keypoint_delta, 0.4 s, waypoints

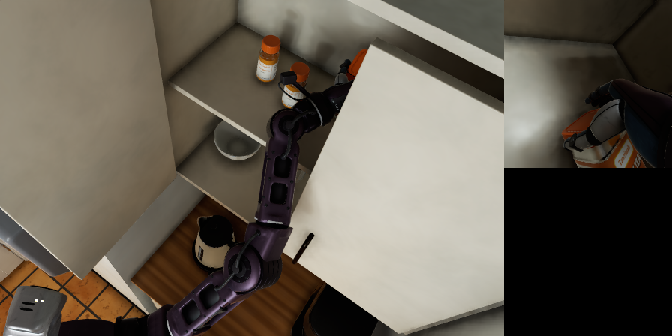R 267 503 539, 47 4 88, 78 -49 -40, 65, tips 17 1 106, 18 75 107, 4 80 106, -11 85 101, -25 83 89. Camera 2359, 8 86 51, 100 -9 0

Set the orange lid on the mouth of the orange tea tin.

R505502502510495494488511506t496509501m500500500r500496501l502499500
